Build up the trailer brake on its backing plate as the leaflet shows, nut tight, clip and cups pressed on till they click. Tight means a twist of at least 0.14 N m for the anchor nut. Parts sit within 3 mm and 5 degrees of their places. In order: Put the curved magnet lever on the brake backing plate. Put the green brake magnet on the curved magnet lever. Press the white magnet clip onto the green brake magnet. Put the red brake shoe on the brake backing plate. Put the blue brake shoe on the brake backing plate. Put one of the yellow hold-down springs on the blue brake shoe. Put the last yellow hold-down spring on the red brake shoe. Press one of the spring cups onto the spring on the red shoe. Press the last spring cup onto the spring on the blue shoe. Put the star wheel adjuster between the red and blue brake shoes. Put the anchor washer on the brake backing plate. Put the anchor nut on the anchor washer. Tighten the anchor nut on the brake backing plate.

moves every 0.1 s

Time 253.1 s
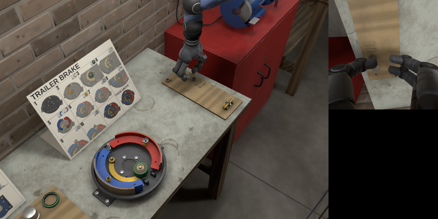C548 R525766544500600499420500441026t500475659i515523660m485523660e623639560

R518509534501510500500
R512511520501506500500
R506506509
hold
hold
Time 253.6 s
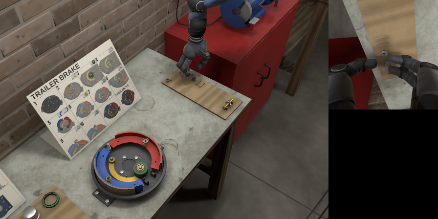C548 R530770553500600500415500447026t500475659i515523660m485523660e629641561

R501498498
hold
hold
R502507496
R503515494
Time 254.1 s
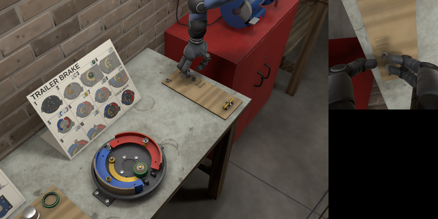C548 R530773552500600500415500447026t500475659i515523660m485523660e629641561

R503518495
R503518496500500501500
R502514497
R501510499
R501504499
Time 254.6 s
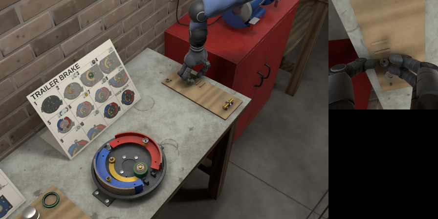C548 R531781551500600500415500447026t500475659i515523660m485523660e628646561

hold
hold
hold
Rt500505500i500495500m500496500
Rt500506500m500495500
Ri500495500
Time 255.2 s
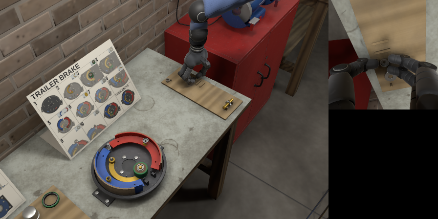C548 R531781551500600500415500447018t500479658i515519660m485520660e628646561

Rt500503500i500495500m500495500
Rt500502500i500495500m500495500
Rt500503500i500495500m500495500
Rt500503500i500495500m500495500
Rt500501500i500495500m500495500
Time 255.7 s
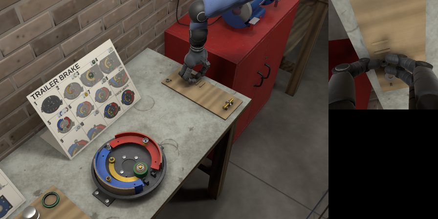C548 R531781551500600500415500447010t500482659i515514661m485514660e628646561

Rt500499500i500494500m500501500
Ri500493499m500501499
Rt500503498i500497498m500498499
Rt500505498i500497497m500496499
Ri500498497
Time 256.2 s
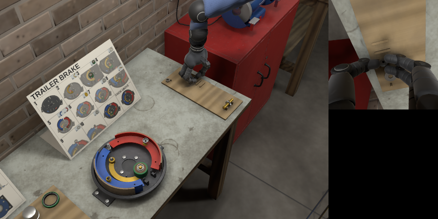C548 R531781551500600500415500447009t500481659i515512661m485514660e628646561

hold
Ri500496497m500495498
hold
hold
R497484493500499500500e494494499
R492469485500497500500e492488499
